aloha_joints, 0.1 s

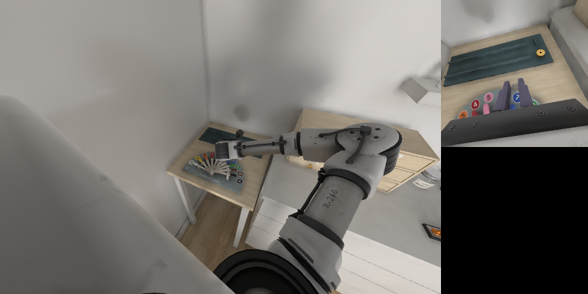R joints 18 109 -111 124 44 -72 -68, 710 279 887, 72 14 -68, 19 -98 -1, 17. Torso joints 622. Camera 237 47 1417, 59 41 -70, 57 -82 0
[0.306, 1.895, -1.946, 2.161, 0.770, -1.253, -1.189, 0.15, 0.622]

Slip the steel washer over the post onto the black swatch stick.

[0.214, 1.894, -1.927, 2.263, 0.797, -1.398, -1.071, 0.00, 0.622]
